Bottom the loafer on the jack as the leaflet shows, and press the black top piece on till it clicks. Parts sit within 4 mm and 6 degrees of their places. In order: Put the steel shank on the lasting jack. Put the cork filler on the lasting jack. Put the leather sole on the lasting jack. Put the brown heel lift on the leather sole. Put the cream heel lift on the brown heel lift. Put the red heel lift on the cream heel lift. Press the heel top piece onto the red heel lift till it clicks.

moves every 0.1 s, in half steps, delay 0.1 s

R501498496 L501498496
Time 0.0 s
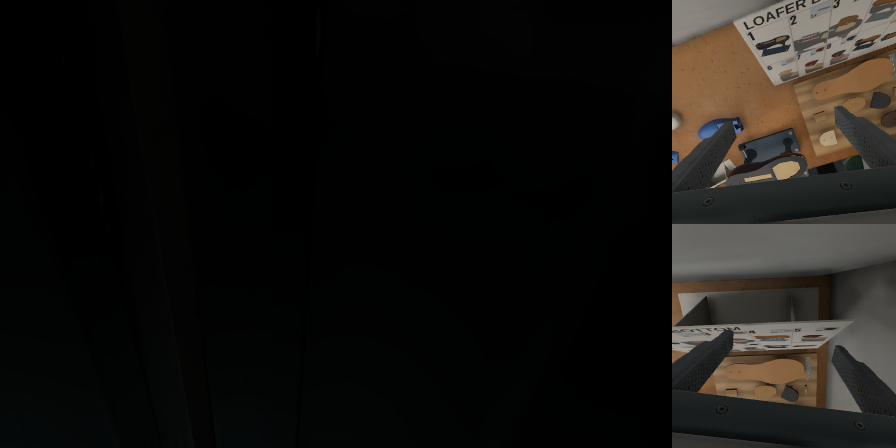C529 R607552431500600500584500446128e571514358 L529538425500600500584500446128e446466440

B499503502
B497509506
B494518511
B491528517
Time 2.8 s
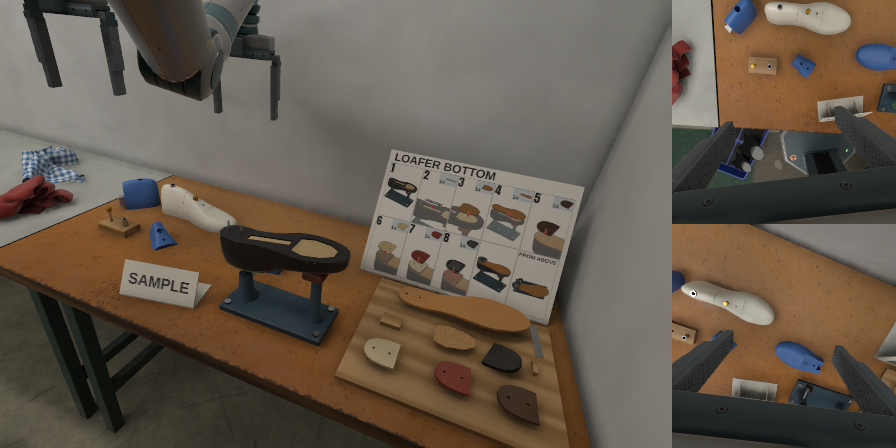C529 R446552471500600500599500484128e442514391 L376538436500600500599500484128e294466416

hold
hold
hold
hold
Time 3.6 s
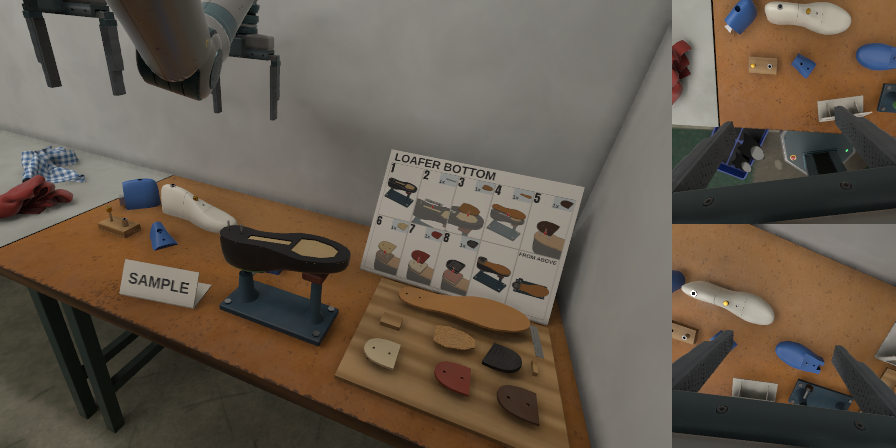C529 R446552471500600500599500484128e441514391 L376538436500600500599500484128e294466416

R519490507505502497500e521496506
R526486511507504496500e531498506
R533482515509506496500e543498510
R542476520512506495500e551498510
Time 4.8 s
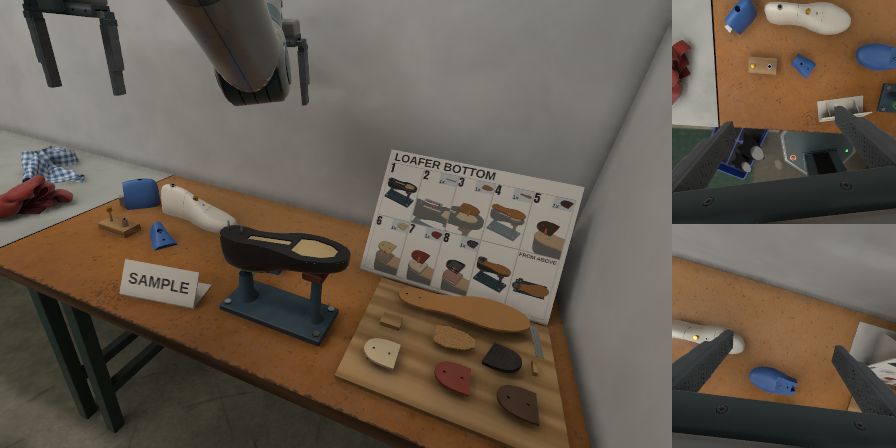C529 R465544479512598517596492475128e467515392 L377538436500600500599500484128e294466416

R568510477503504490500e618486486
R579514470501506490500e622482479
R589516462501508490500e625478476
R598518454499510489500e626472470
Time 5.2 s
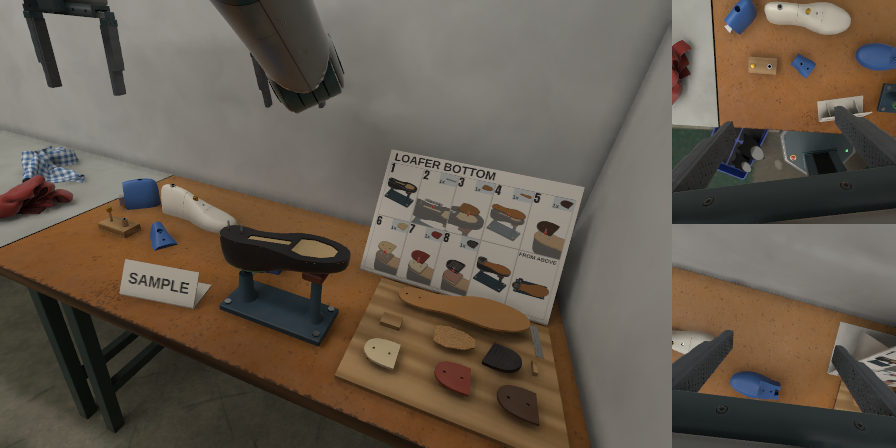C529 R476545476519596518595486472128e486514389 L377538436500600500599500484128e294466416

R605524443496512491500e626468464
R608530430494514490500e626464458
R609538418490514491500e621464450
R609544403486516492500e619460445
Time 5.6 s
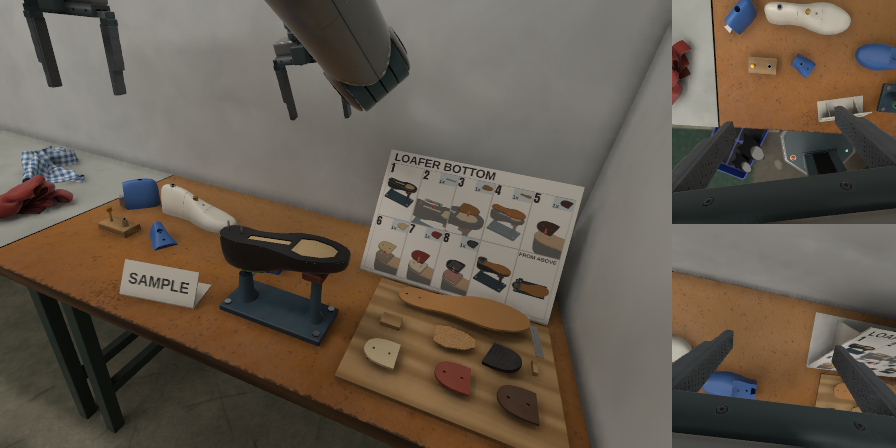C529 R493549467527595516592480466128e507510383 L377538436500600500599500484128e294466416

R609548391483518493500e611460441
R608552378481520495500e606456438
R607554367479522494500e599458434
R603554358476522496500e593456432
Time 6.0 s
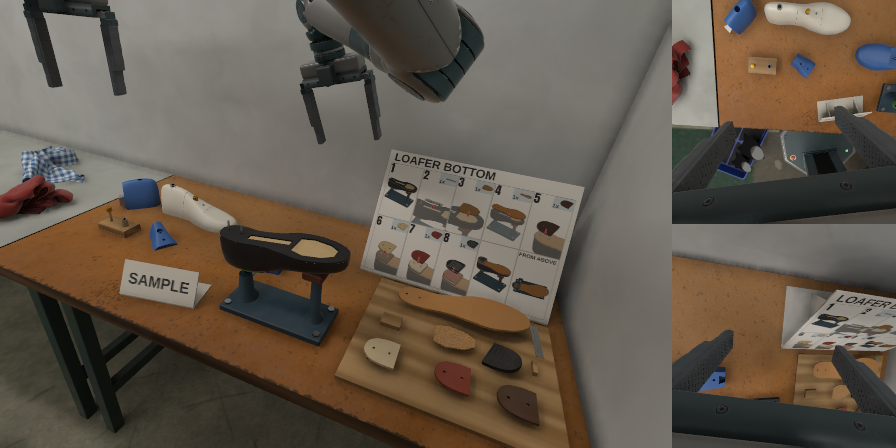C529 R510558450532595504587473459128e526504373 L377538436500600500599500484128e294466416

R599550351474524497500e585458430
R592546347474526497500e577458430
R584540345474528497500e568460432
R575536346476526498500e560464433
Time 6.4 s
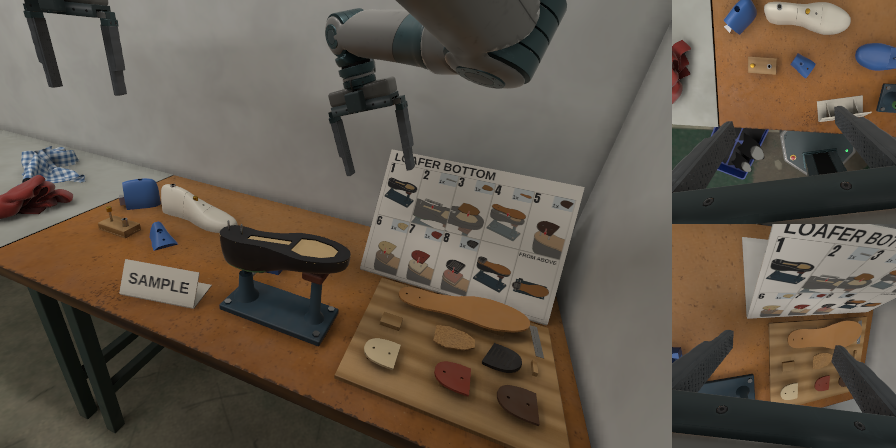C529 R526566426534593488580465452128e541497361 L377538436500600500599500484128e294466416

R565530352475526499500e553464436
R557524360477526500500e545468442
R548520370479524501500e539468446
R540514382482522499500e531476455
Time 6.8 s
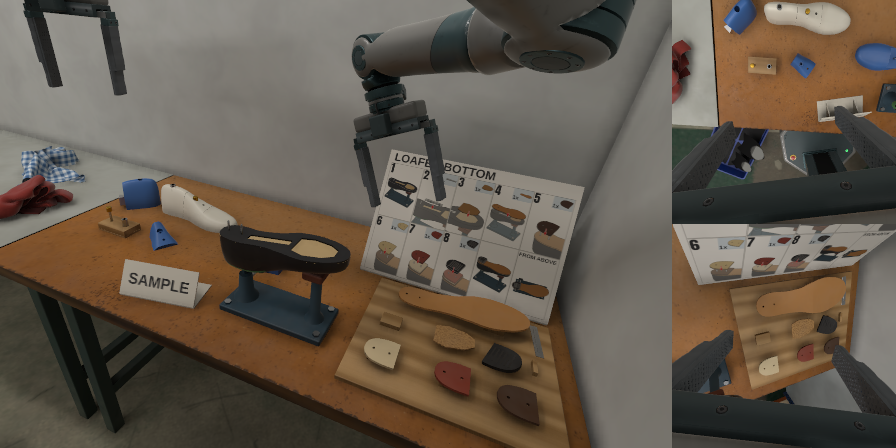C529 R537572403532590471572457446128e551491349 L377538436500600500599500484128e294466416

R532510397484520500500e526480459
R524506413486516498500e519484468
R516504432490514499500e512490478
R509502451492510500500e508492486
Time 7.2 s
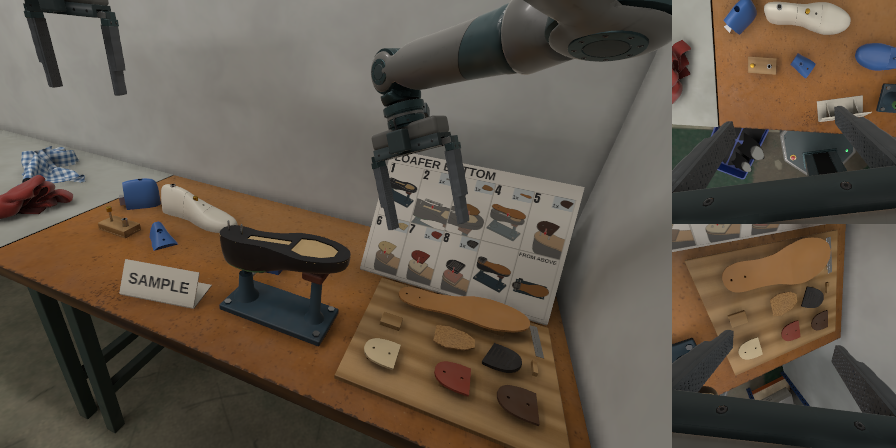C529 R543574387528587460566452442128e556486341 L377538436500600500599500484128e294466416

R503500472
hold
hold
hold
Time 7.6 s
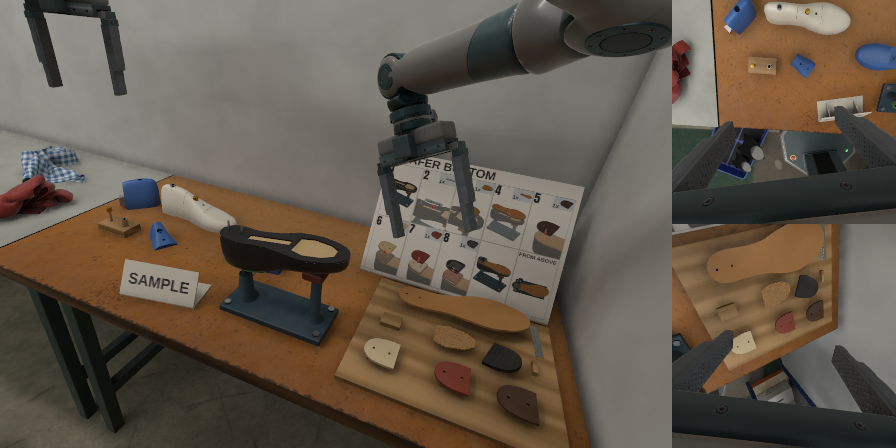C529 R544574382527586457564451441128e558485338 L377538436500600500599500484128e294466416

hold
hold
R497496497
R495494495
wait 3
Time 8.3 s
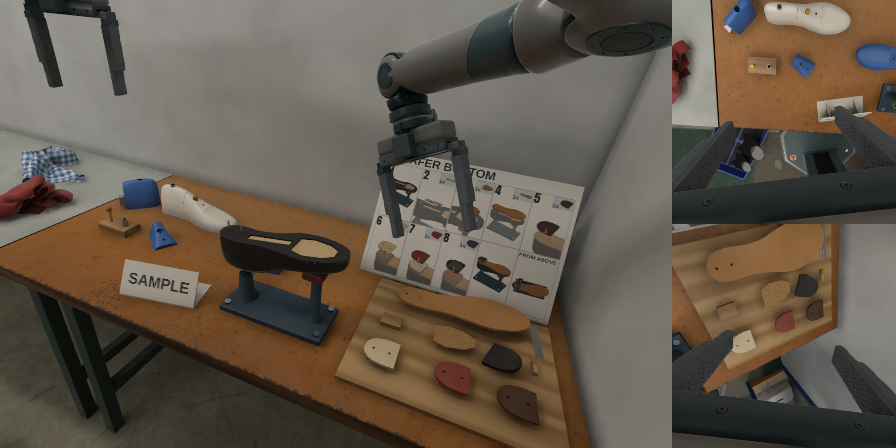C529 R543574382527586457564451441128e558485338 L377538436500600500599500484128e294466416

hold
R520512495504496501500
R542528491509492505460
R573548483514486510460
R598562477521480514460
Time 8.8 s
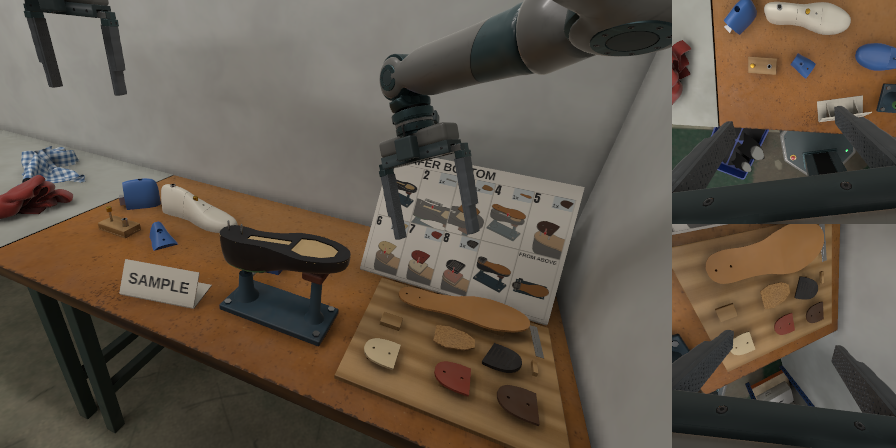C529 R546575382527587459566452442120e559485336 L377538436500600500599500484128e294466416

R613572475524476517460
R619578474526474519460
R619578474525472521484
R619578474525472521500
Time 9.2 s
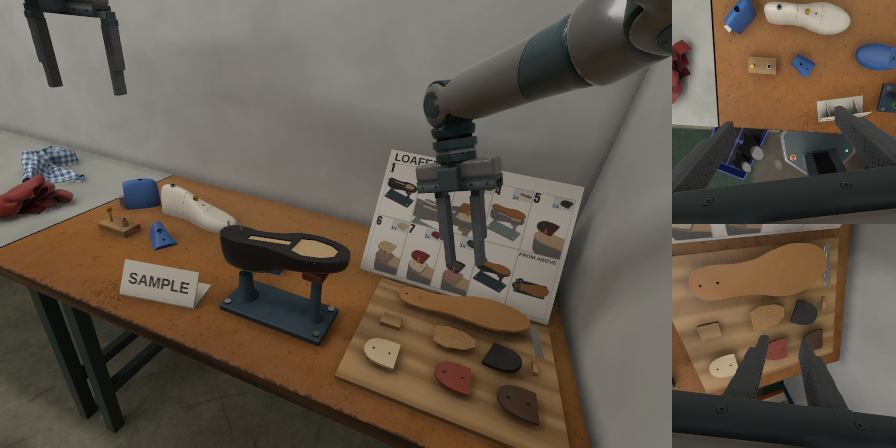C529 R562587378522593471576465445040e563483323 L377538435500600500599500484128e294466416

R619576474525474521500
R619576474525474521500
R616576476525474523500e497520487
R613574475523474523500
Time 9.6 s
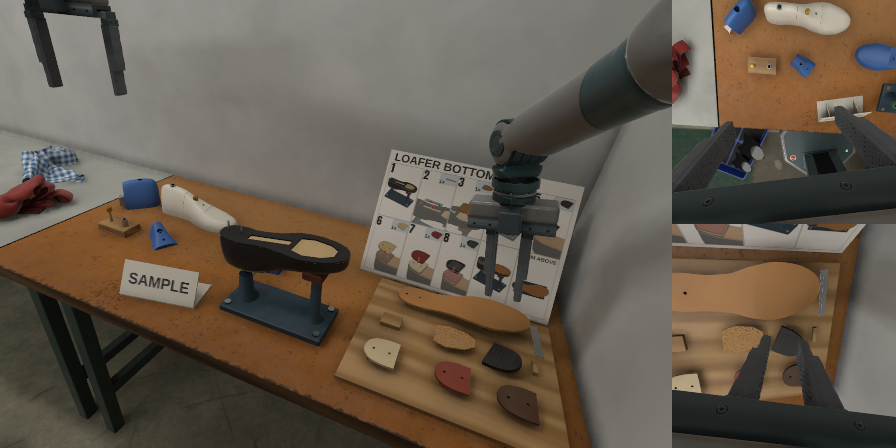C529 R581600374513598486587482454035e564483314 L377538436500600500599500484128e294466416

R599570479520478518500
R579568482515484514500
R551560489510490509500
R527548491505494504500
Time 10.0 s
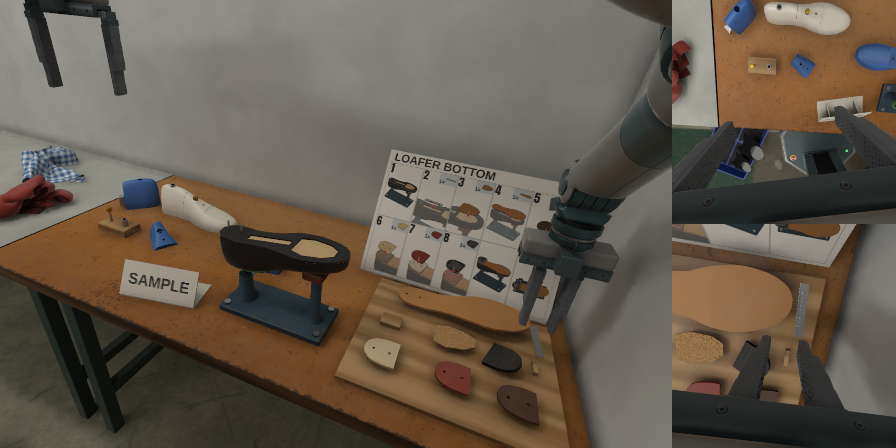C529 R598612370502600498593498464035e562490316 L377538436500600500599500484128e294466416

R510530494
hold
hold
hold
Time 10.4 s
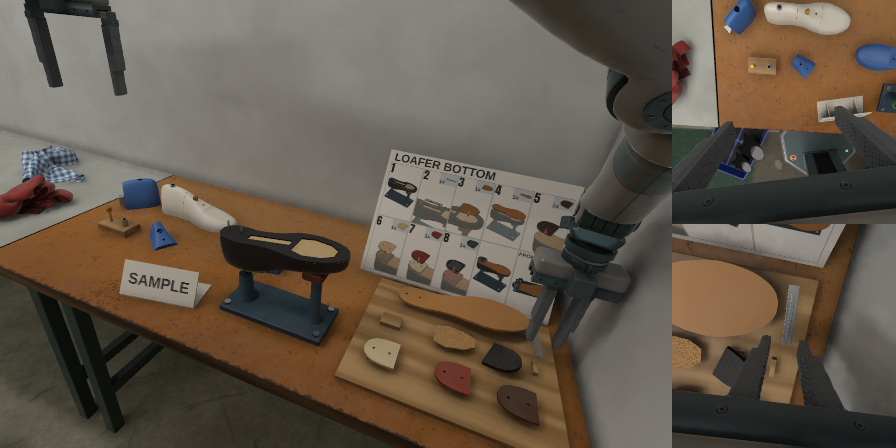C529 R602619369500600500594500467035e559497319 L377538436500600500599500484128e294466416

hold
hold
R498514499500498500496
R498530499500496500500
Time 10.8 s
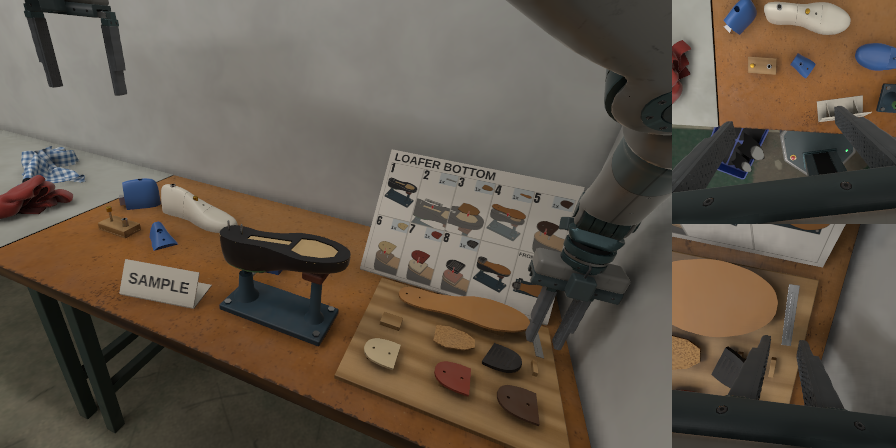C529 R602619369500600500594500467034e559497319 L377538436500600500599500484128e294466416

R498542499
R498540499
R498528499501498498500
R496516499
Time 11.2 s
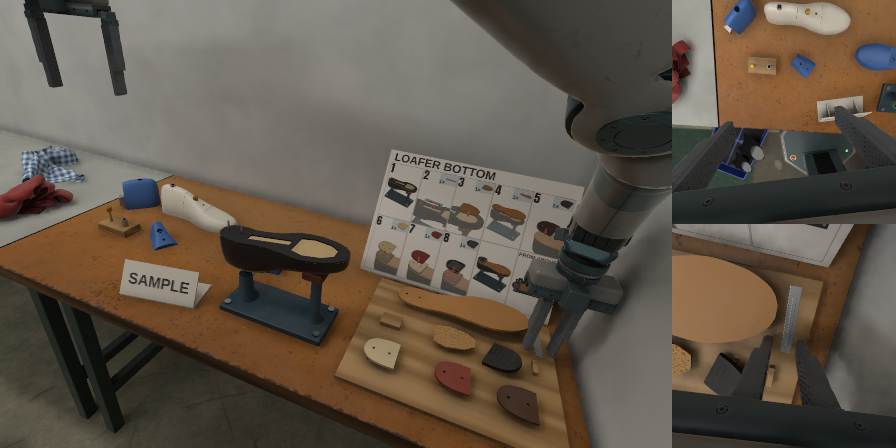C529 R602625369500600500595500468031e556503322 L377538436500600500599500484128e294466416

R496506499
hold
hold
hold
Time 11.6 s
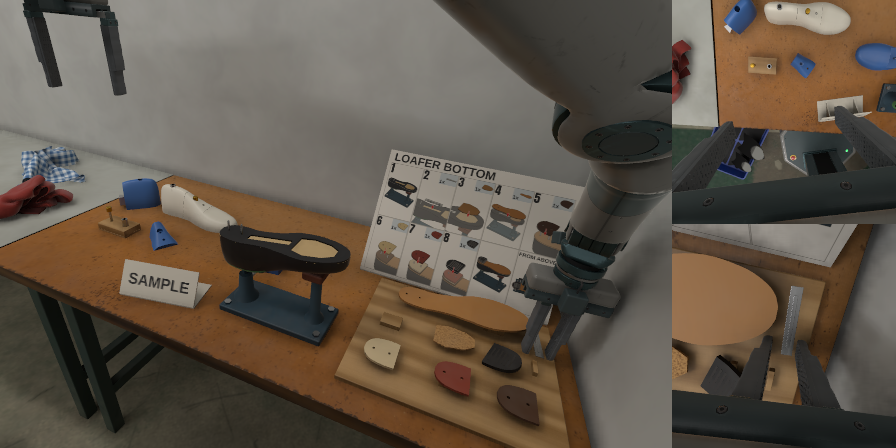C529 R602627369500600500595500469030e555505323 L377538436500600500599500484128e294466416

R499502498500500500496
hold
hold
R497502497500500500496
hold
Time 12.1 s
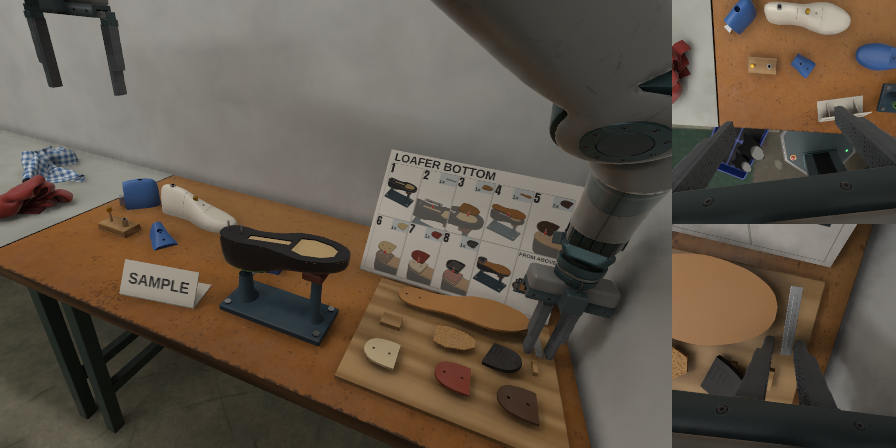C529 R602627369500600500595500469026e555505324 L377538436500600500599500484128e294466416

R496502499500500500496
hold
R496502499500500500496
hold
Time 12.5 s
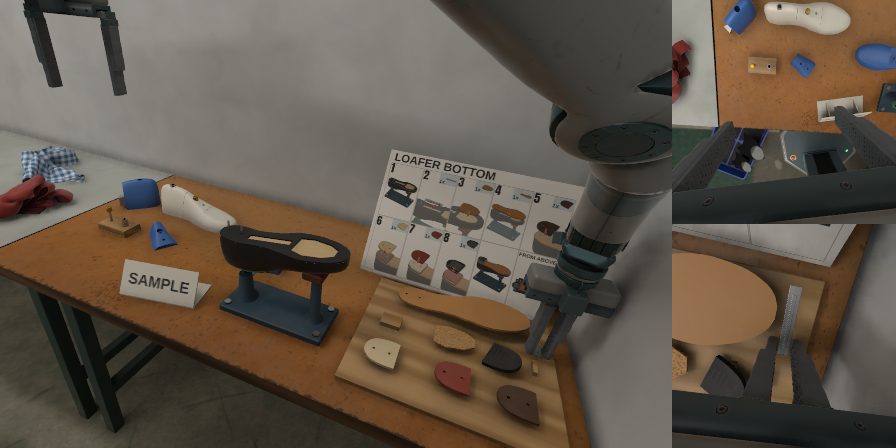C529 R602627369500600500595500469018e555505324 L377538436500600500599500484128e294466416

R496502499500500500496
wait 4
R496478499
R496452499
R490414499500496500500
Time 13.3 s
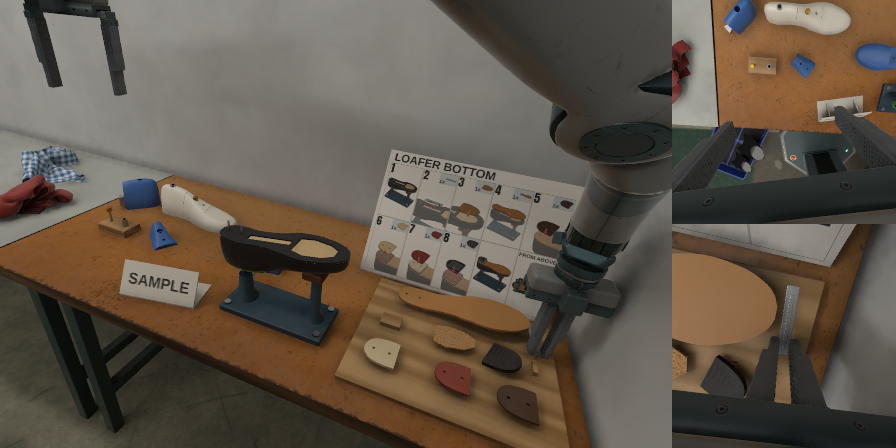C529 R602627369500600500595500469014e555505324 L377538436500600500599500484128e294466416

R475388499500490500500
R441390505498480501500e541400447
R408406510498470501500e532414457
R382426514495460503500
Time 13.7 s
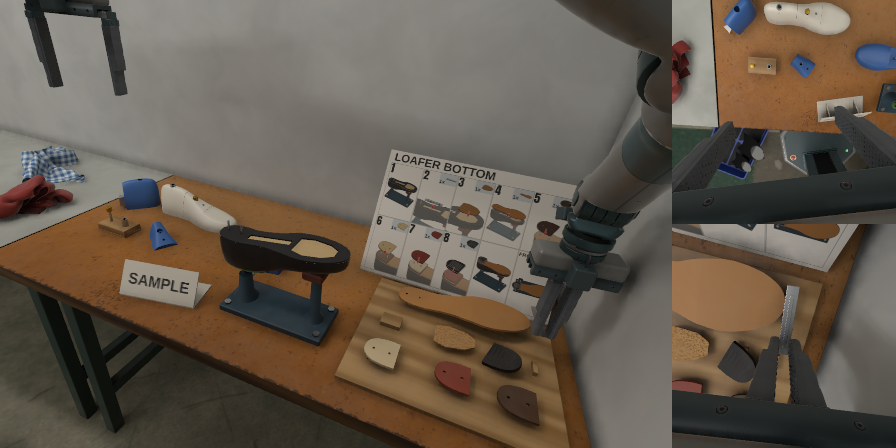C529 R599612370501600500596499473014e562490314 L377538436500600500599500484128e294466416

R372436515495454503500
R370440514495452503500
R370440514495452503500
R369442516494452500500
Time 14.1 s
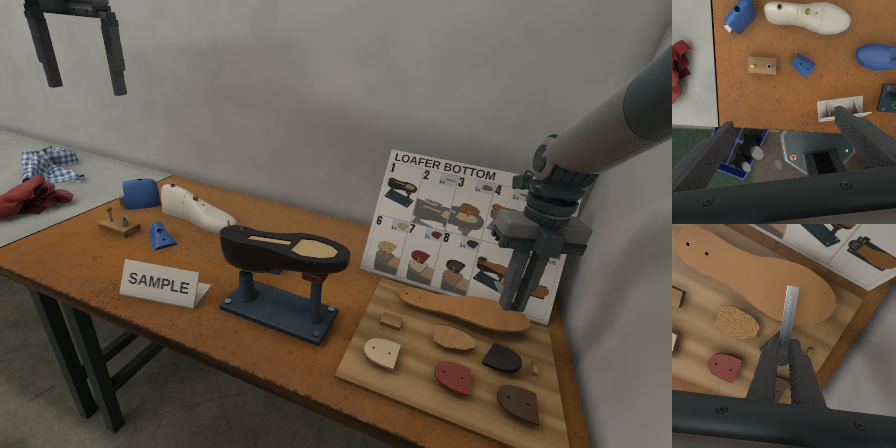C529 R581601372501600497600499496014e565480309 L377538436500600500599500484128e294466416

R369442516494450500500
R369442516494450500500
R371442517494452500500
R371442517496452499500
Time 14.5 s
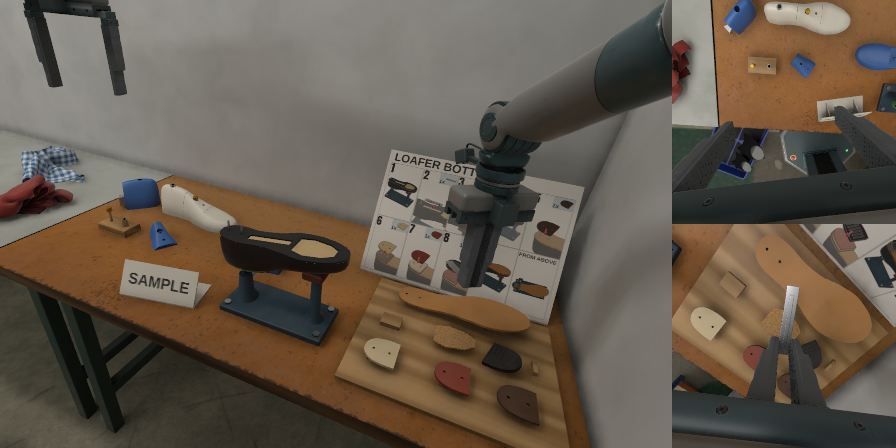C529 R560592375502600495597499523014e566477308 L377538436500600500599500484128e294466416

R371442517496452499500e496502538
R371444517496452499500
R371444517494452498500
R369450516494452498500
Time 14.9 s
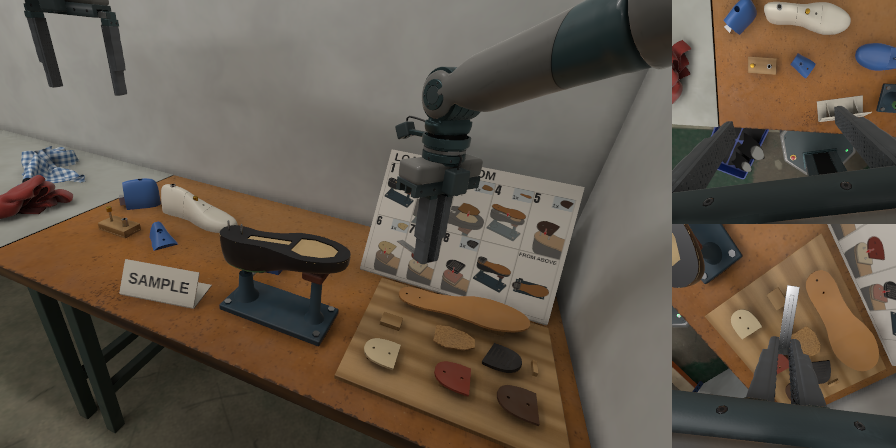C529 R539583378505600493587499549014e566477312 L377538436500600500599500484128e294466416

R369456516495452496500
R367466518497452497500
R364474519497452497500
R362486518497452497500
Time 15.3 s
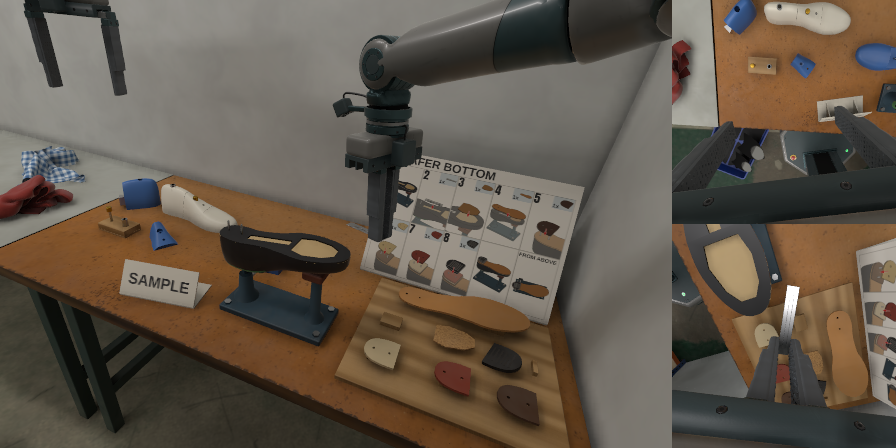C529 R519576381508599492571499570014e563482323 L377538436500600500599500484128e294466416

R362494518497452495500e446548616
R364502519497454495500
R369510518497458497500
R384522514499470498500
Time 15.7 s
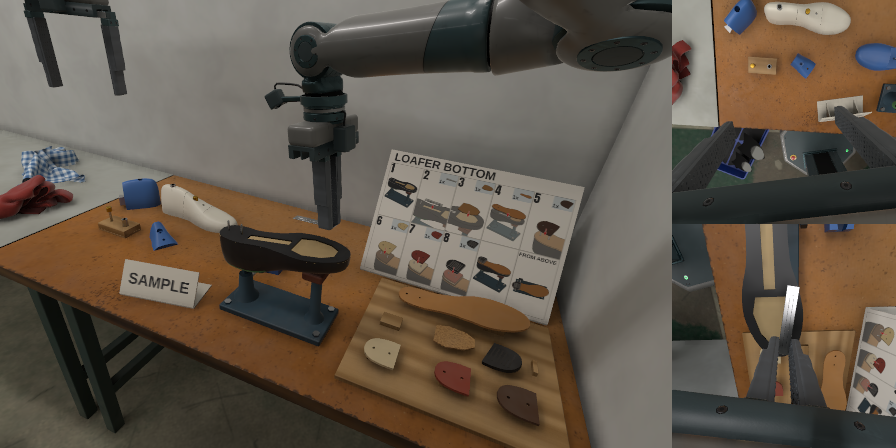C529 R497575385513599494550499587014e556489341 L377538436500600500599500484128e294466416

R408534510498480499500
R441538505500490500500
R471538500
R488526497
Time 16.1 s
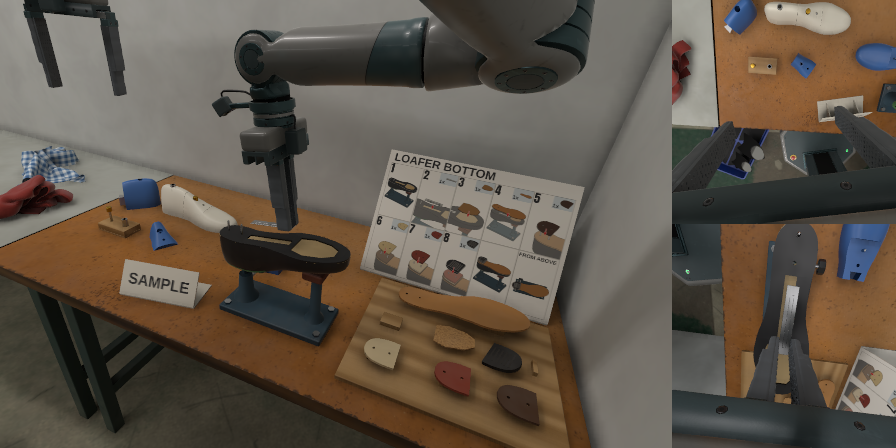C529 R481579387515599494537500593014e546497354 L377538436500600500599500484128e294466416

R497514497
hold
hold
hold
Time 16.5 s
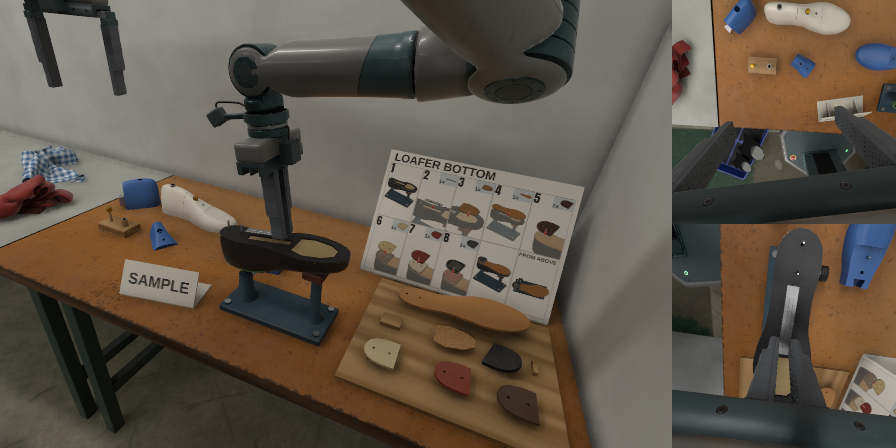C529 R479583387514599495537500593014e544500354 L377538436500600500599500484128e294466416

hold
hold
R501498498
R502498499
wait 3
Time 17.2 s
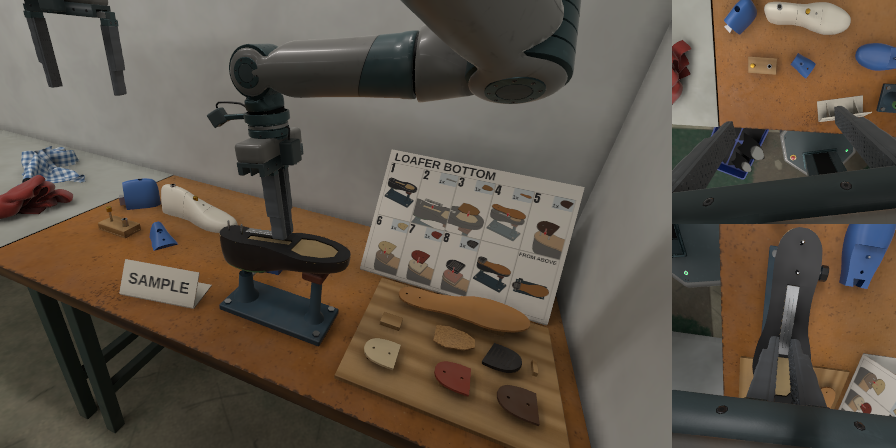C529 R480583387514599494537500593014e544499354 L377538436500600500599500484128e294466416

R501508498
R505516497
R505520497
R503516497
hold
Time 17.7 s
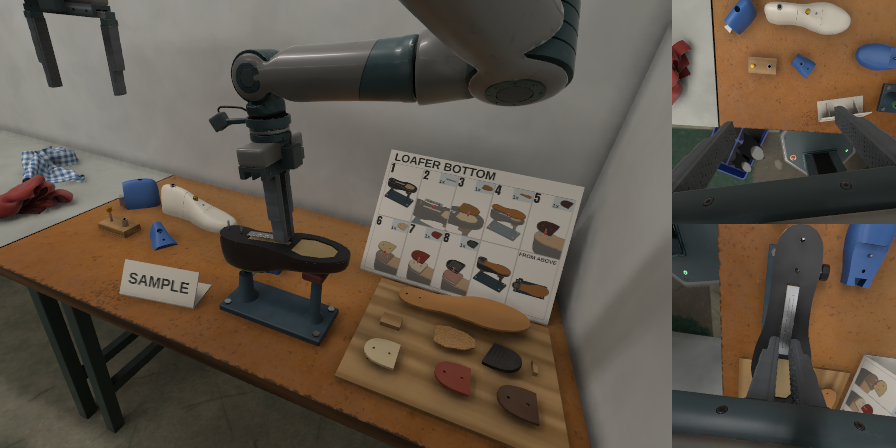C529 R480585387514599494537500593014e544500353 L377538436500600500599500484128e294466416

hold
hold
hold
R501498498500500500510
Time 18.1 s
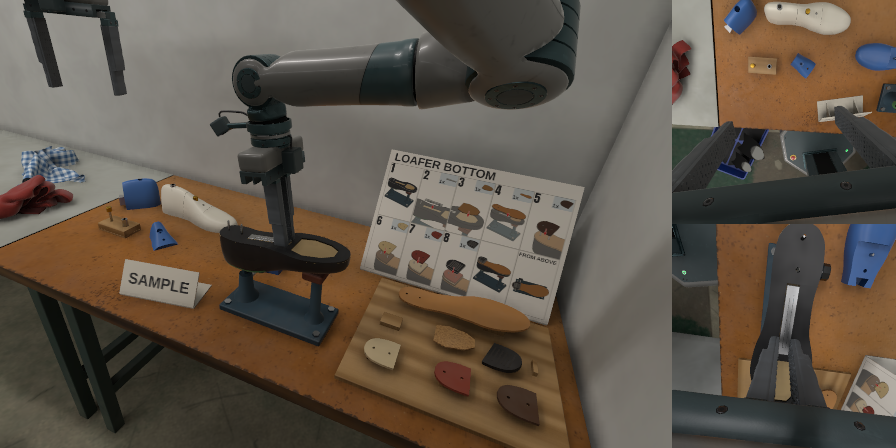C529 R480586387514599495537500593014e544501353 L377538436500600500599500484128e294466416

R501498498500500500509
hold
hold
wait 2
R498478499
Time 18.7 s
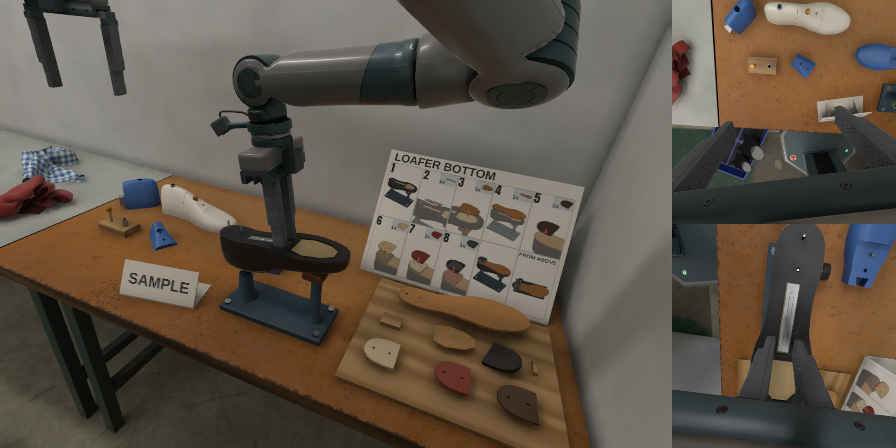C529 R481586387514599494537500593023e544501353 L377538436500600500599500484128e294466416

R502458499502500501540
R533448494501500502540
R570454486501500502540
R605466479501500504520
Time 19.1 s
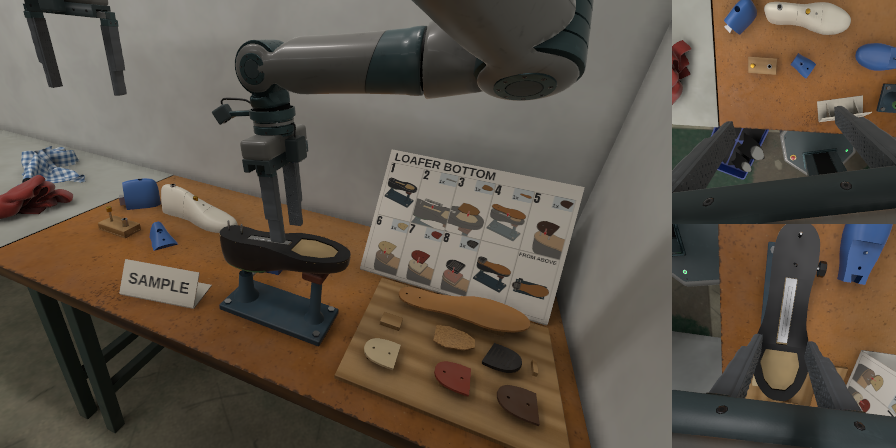C529 R483581387514599495537500593064e546498352 L377538436500600500599500484128e294466416

R623478473503500505500e570434401
R632490474502500507500
R633502474502500507500
R631518476502500507500
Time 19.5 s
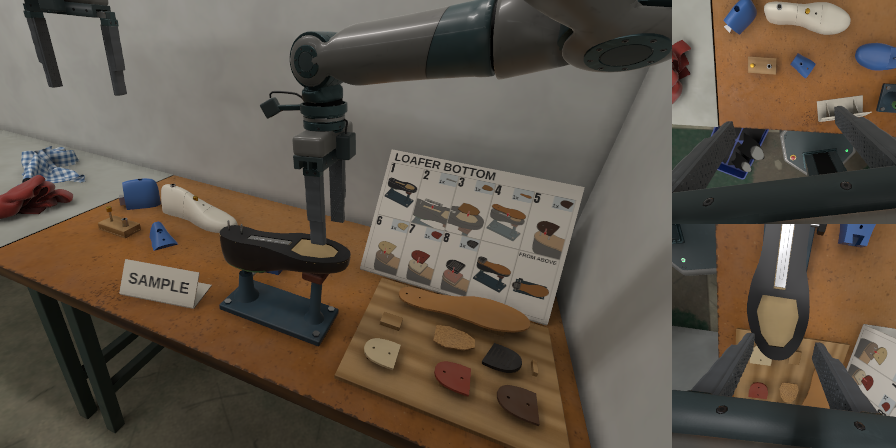C529 R502578383511599496537500593076e557488337 L377538436500600500599500484128e294466416

R627532475503500505500
R623548475503500505500
R620558477503500505500
R614570477503500505500
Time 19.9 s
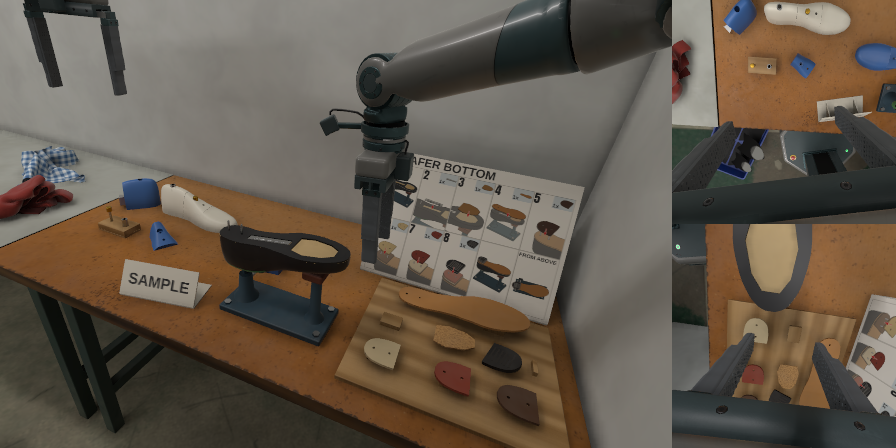C529 R523583380507600497536500593076e564481321 L377538436500600500599500484128e294466416

R610576478505502505500
R607580479505502505500
R605580479505500505500
R603580478503500505500
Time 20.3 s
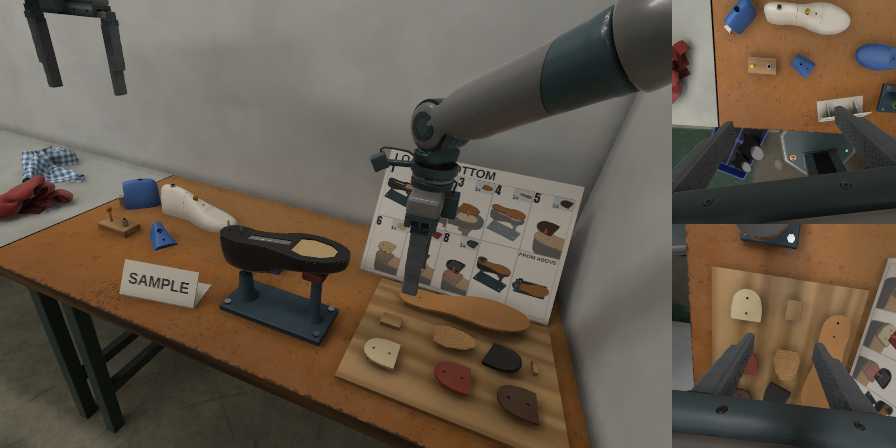C529 R541596377503600498537500593076e565480313 L377538436500600500599500484128e294466416

R596578481503500505500
R581574483e493524511
R561568488e491526518
R539556492
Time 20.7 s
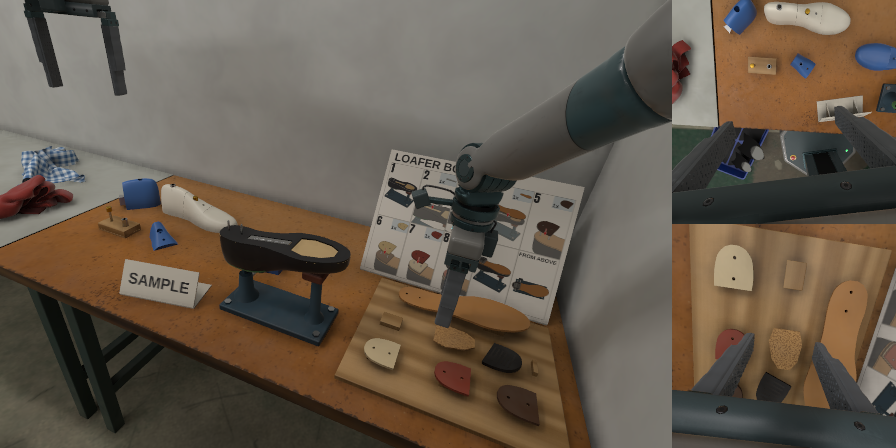C529 R556609373500600499537501593076e565483312 L377538436500600500599500484128e294466416

R520544495
R509526496
hold
hold
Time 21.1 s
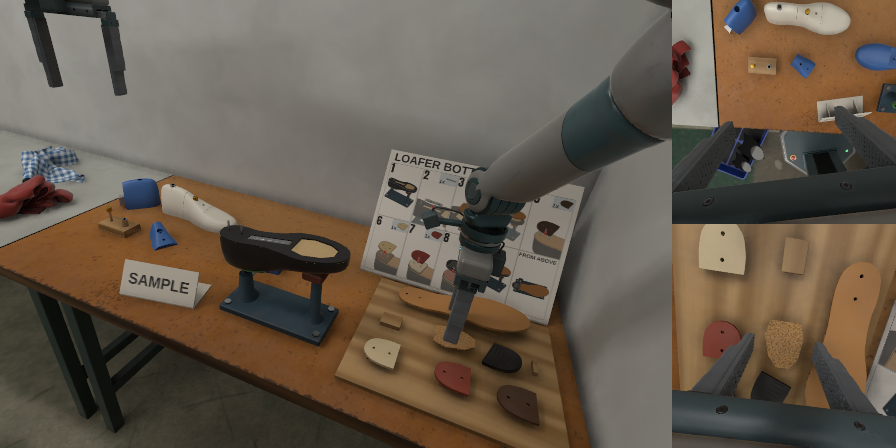C529 R560616373500600500537500593076e563487314 L377538436500600500599500484128e294466416

hold
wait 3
R496496499
hold
hold
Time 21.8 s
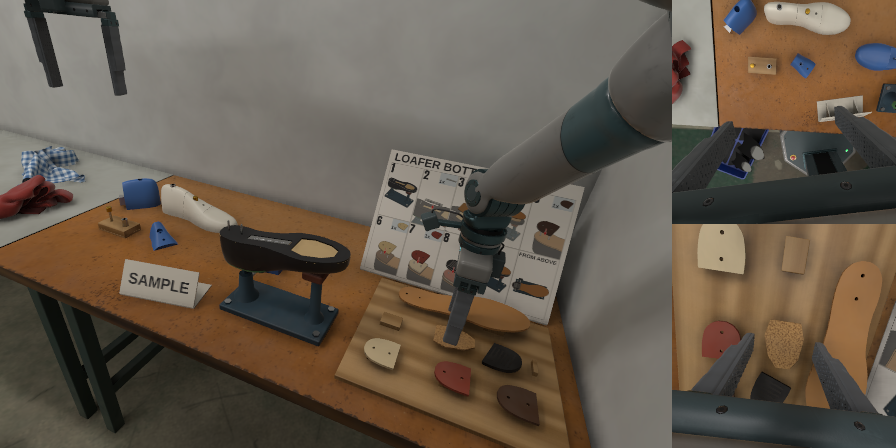C529 R560617373500600500537500593076e563487314 L377538436500600500599500484128e294466416

hold
R498514499502498501492
R496530499
R496538499
R496536499
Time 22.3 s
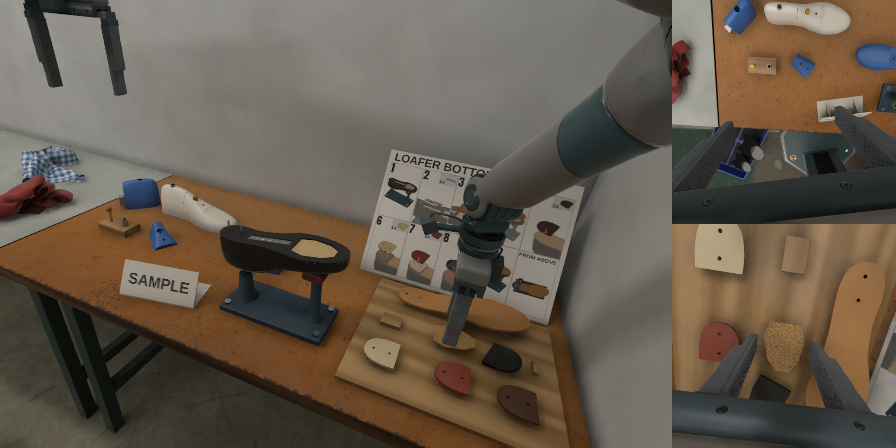C529 R560619373500600500536500593068e563488315 L377538436500600500599500484128e294466416

R498526499
R498516499
hold
hold
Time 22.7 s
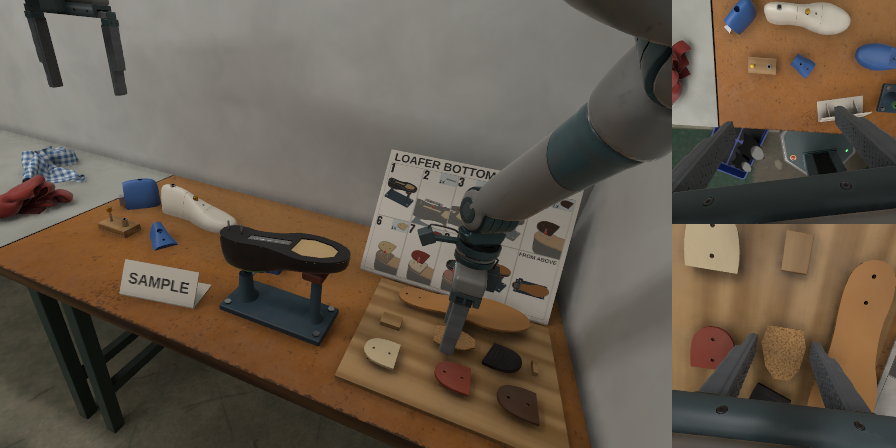C529 R560624373500600500536500593068e561492317 L377538436500600500599500484128e294466416

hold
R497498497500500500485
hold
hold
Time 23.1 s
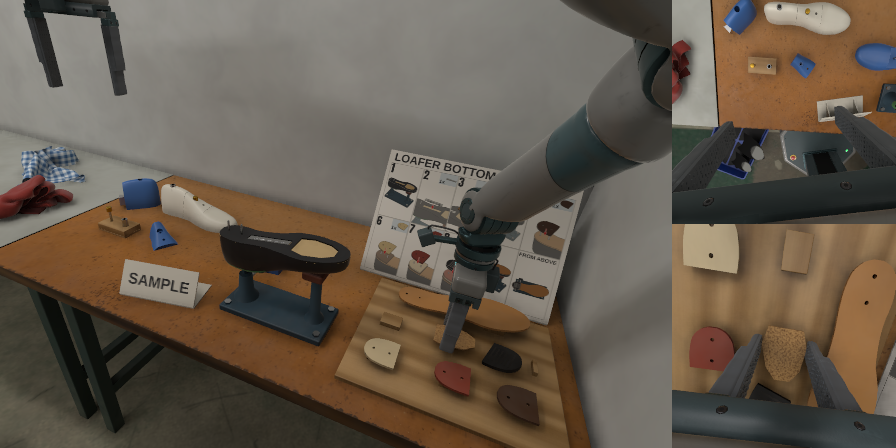C529 R560624373500600500536500593056e561492317 L377538436500600500599500484128e294466416

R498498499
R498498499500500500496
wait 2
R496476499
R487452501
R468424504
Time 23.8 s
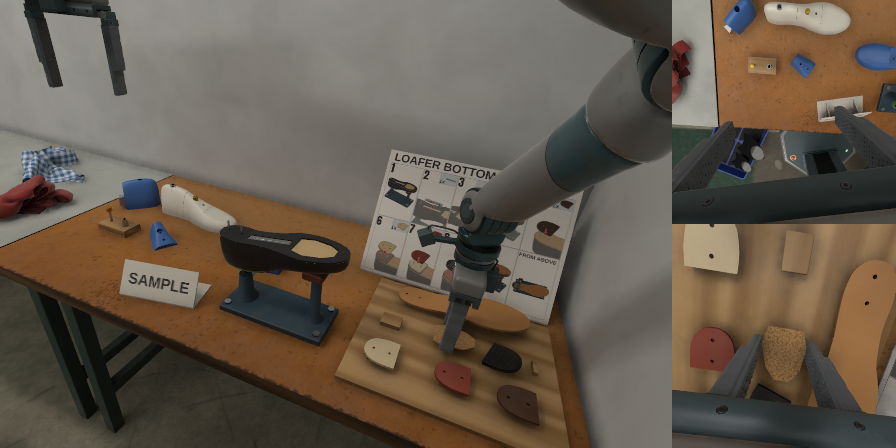C529 R560624373500600500536500593056e561492317 L377538436500600500599500484128e294466416

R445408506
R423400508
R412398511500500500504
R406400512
